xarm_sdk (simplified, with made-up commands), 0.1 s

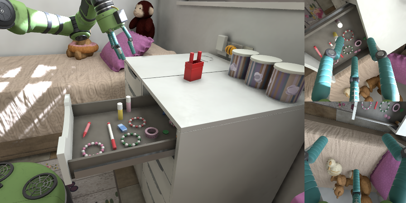R 440 88 1022, 0 0 -100, 0 100 0, 102. L 398 425 817, 38 12 -92, 59 74 33, 50. Camera 770 -134 982, -37 80 -47, 90 43 3
right.set_servo_cartesian([440.1, 88.1, 1022.3, 180.0, 0.0, -179.9])
right.set_gripper_position(849)
left.set_servo_cartesian([398.1, 424.9, 817.5, 160.1, 12.1, 137.3])
left.set_gripper_position(418)

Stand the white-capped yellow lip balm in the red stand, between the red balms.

right.set_servo_cartesian([439.5, 87.8, 1022.4, 180.0, 0.0, -179.9])
left.set_servo_cartesian([403.7, 429.3, 790.5, 153.9, 12.4, 127.0])
